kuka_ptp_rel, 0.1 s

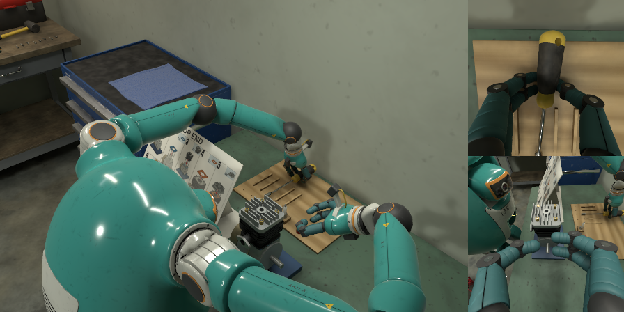R joints 15 106 -3 121 -21 62 -169, 319 -217 287, -7 83 -56, 100 7 -1, 16, tips 0 -17 129, 12 16 130, -12 16 131. L joints 98 27 -101 49 -87 54 -45, 673 95 31, 32 1 -95, -3 -100 -2, 21, tips 0 20 146, 12 -19 146, -12 -18 146. Torso joints 469. Base. Camera -285 -659 1017, 52 61 -60, 76 -65 0

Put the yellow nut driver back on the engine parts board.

R: GRIP(15.7)
L: PTP_REL {A1 -0.10, A2 -0.09, A3 -0.01, A4 -0.12, A5 -0.02, A6 -0.07, A7 -0.03}
L: GRIP(6.5)
